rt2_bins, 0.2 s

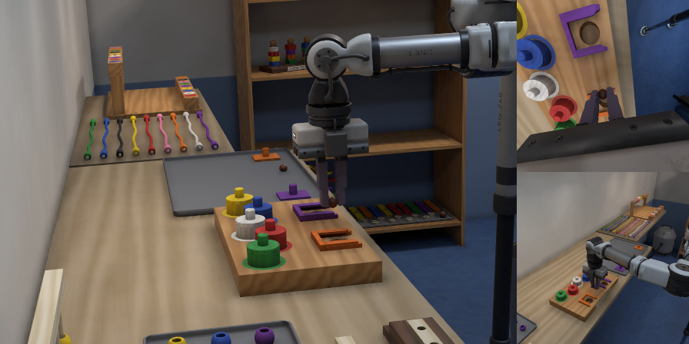R 619 294 91, -1 0 -100, -100 -1 1, 15. Base. Camera 920 1574 481, -14 -96 -25, -99 15 -5

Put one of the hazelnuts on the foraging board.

0 129 154 123 128 128 128 233 128 128 128
